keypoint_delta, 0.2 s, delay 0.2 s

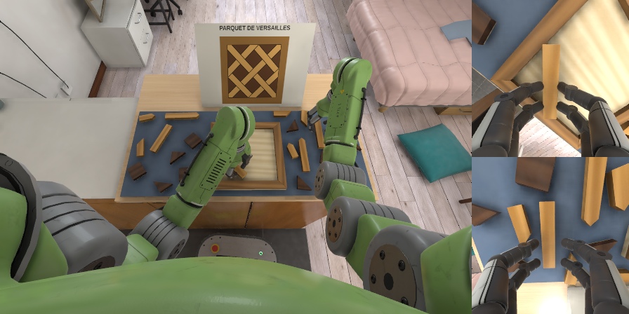R 317 688 461, 0 100 0, -100 0 1, 34, tips 18 -25 147, 18 25 147, -18 25 147, -18 -25 147. L -3 673 288, 0 100 0, 70 0 71, 19, tips 18 17 147, 18 -18 147, -18 -18 146, -18 18 146. Base. Head 5 64. Camera 737, 0 90 43, 100 0 0

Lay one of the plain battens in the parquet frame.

R500510499505500500496499500t500499500i500500500m500500500r500500500 L500510501490500489510500510t500492497i500513496m500513495r500487495 B500500500
